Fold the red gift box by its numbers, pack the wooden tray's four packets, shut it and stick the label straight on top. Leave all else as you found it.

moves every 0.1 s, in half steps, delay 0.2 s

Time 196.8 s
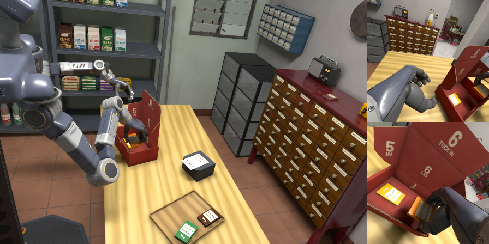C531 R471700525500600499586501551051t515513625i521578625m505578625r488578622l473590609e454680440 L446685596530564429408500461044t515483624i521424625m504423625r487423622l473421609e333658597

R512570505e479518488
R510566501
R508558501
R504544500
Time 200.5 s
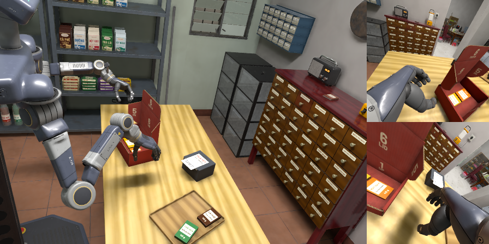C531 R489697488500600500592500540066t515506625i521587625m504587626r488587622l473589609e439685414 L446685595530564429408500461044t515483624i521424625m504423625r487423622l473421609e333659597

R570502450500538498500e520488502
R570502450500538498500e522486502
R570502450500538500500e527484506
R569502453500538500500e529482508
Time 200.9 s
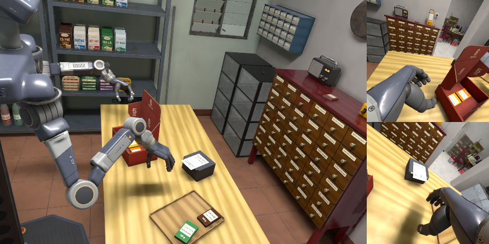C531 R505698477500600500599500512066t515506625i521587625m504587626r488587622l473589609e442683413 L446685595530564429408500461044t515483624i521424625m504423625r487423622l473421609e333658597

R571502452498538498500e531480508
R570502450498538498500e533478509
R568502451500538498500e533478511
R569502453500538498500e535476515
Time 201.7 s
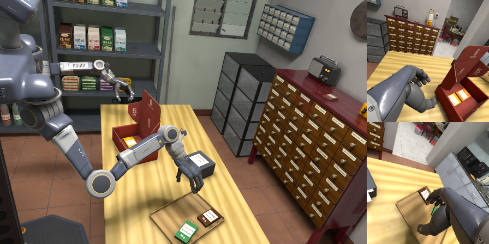C531 R537700457499600500589501455066t515506625i521587625m504587626r488587622l473589609e456673418 L446685595530564429408500461044t515483624i521424625m504423625r487423622l473421609e333658597

R569500453500538498500
R568500451500538498500
R565502455498534498500
R538502473498520500500
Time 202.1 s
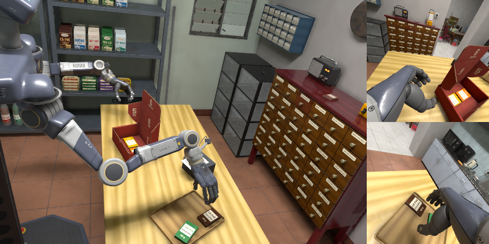C531 R553700446499600500573501431066t515506625i521587625m504587626r488587622l473589609e465665424 L446685595530564429408500461044t515483624i521424625m504423625r487423622l473421609e333658597

R511498489
R498498496500502498500
hold
hold
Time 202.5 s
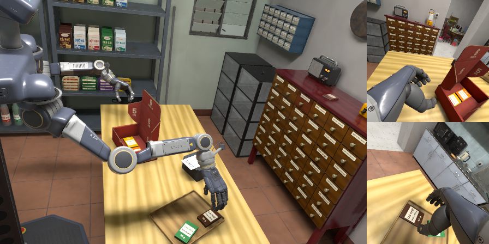C531 R561701441499600500563500422066t515506625i521587625m504587626r488588622l473589609e471657431 L447685595529564429408500461044t515483624i521424625m504423625r487423622l473421609e333658597

hold
hold
R498500500
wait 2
R498530500
R498562500
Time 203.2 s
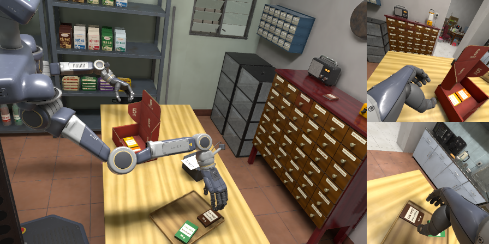C531 R561701441500600500563500422066t515506625i521587625m504587626r488588622l473589609e471657430 L446685595530564429408500461044t515483624i521424625m504423625r487423622l473421609e333658597

R496572498
R498566498
R498554498
R498540500
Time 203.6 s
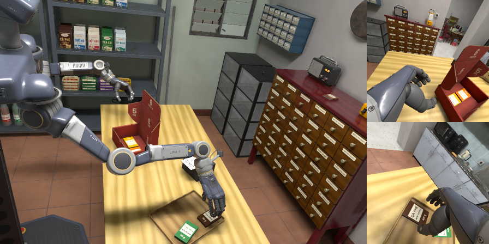C531 R560711442500600500563500422066t515506625i521587625m504587626r488588622l473589609e470660432 L446685595530564429408500461044t515483624i521424625m504423625r487423622l473421609e333658597

R496534500
R496530498
R498518498
hold
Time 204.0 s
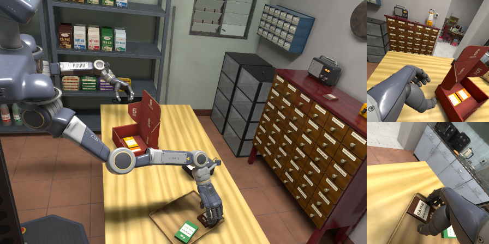C531 R560722442500600500563500422066t515506625i521587625m504587626r488588622l473589609e469662435 L446685595530564429408500461044t515483624i521424625m504423625r487423622l473421609e333658597

Rm500501500
hold
Rt500503500i500496500m500496500r500496500l500497500
Ri500495500m500495500r500495500l500497500
Rt500503500i500495500m500495500r500495500
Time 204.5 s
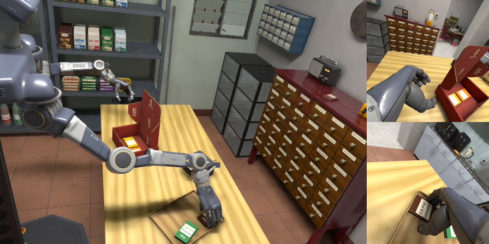C531 R560724442500600500563500422066t515506625i521587625m504586625r488587622l473589609e469662436 L446685595530564429408500461044t515483624i521424625m504423625r487423622l473421609e333658597

Rt500503500i500495500m500495500r500495500l499501499
Rt500503500i500495500m500495500r500495500l499503498
Rt500504500i500495500m500495500r500495500l499503498
Rt500504500i500495500m500495500r500495500l499508498
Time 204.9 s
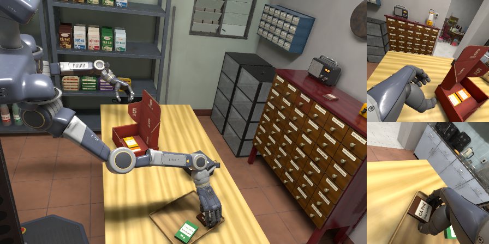C531 R560725441500600500563500422056t515510625i521581625m504580625r488581622l474582611e469662436 L447685595529564429408500461044t515483624i521424625m504423625r487423622l473421609e333658597

Rt500499500i500495500m499500500r500495500
Rt500503500i500499500m500499500r500495500
Rt500509499i500498499m500499499r500499500
Rm500498499
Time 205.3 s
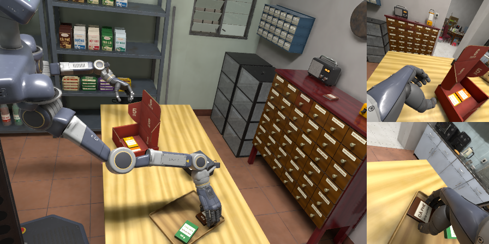C531 R560725441500600500563500422052t515510625i521577626m504577626r488576622l473588610e469662436 L446685595530564429408500461044t515483624i521424625m504423625r487423622l473421609e333658597

Rt500510499
Rt500508500i500496500m500497500
hold
hold
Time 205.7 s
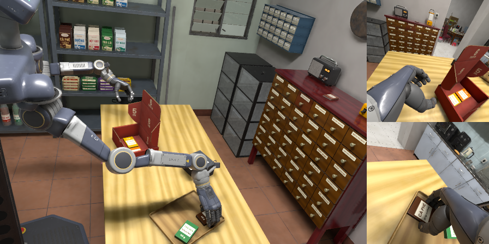C531 R560725441500600500563500422051t515512624i521577625m504577625r487577622l473590609e469662436 L446685595530564429408500461044t515483624i521424625m504423625r487423622l473421609e333658597

hold
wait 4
R496470498e503492486
R496442498
R498432498
